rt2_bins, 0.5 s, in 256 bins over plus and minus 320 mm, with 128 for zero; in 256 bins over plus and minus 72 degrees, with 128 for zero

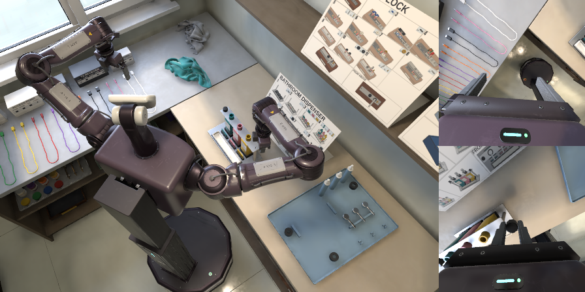R 428 -257 968, 0 -1 -100, -86 -51 1, 25. L 399 443 1180, 0 0 -100, 0 -100 0, 110. Base. Camera -271 -475 2190, 44 28 -86, 44 -89 -6

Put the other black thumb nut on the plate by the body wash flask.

0 134 141 123 128 128 140 254 128 128 128 128 128 128 0 128 128 128
